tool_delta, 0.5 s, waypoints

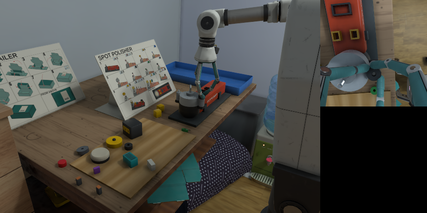R 176 427 995, 0 100 0, 35 0 -94, 20, tips 0 -15 198, 12 -7 196, -4 19 197. Base. Camera 1297, 0 44 90, 100 0 0

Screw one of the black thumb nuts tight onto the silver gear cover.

R497502499500500537483t500516495i482503495m511477493 B500500500
